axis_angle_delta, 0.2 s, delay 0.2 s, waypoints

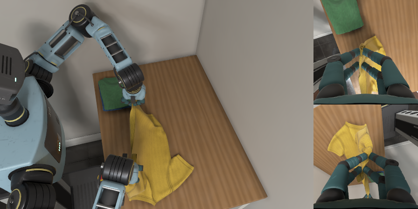R 331 -184 231, 7 27 -96, -95 30 1, 0, tips 17 -3 130, 19 11 132, -19 0 129, -19 -16 129. L 424 104 245, 7 27 -96, 95 -30 -1, 0, tips 19 -2 128, 19 -17 129, -19 -20 129, -19 -5 128. Base. Camera 349 -473 1033, 15 55 -82, 97 -26 1

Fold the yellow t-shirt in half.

right position: -1.1 0.8 -1.7; rotation: -0.06 0.86 0.51 4.8; gripper: 0.1; thumb: 0.2 3.4 -2.9; index: 0.0 -5.0 -5.0; middle: 0.0 -4.1 -4.6; ring: 0.0 4.6 -3.9
left position: -1.9 1.0 -2.3; rotation: -0.03 0.86 0.51 3.0; thumb: -0.1 -2.9 -2.6; index: 0.0 4.7 -3.8; middle: 0.0 4.7 -3.6; ring: 0.0 -3.8 -4.4
base: 0.0 0.0 0.0
